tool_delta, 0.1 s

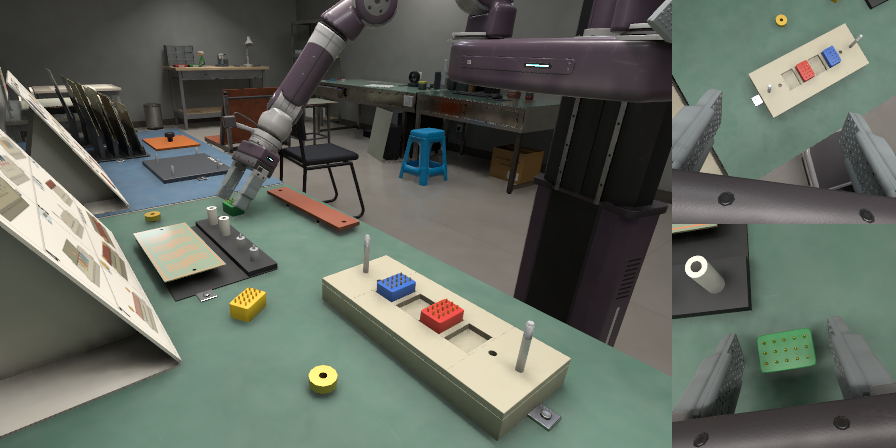R -214 292 814, -48 78 -40, -64 0 77, 68. L 278 -28 328, -58 82 2, 5 1 100, 94. Base. Camera 324, 1 39 92, 100 -2 0

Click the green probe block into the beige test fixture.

R498500502500500500500 L500500500
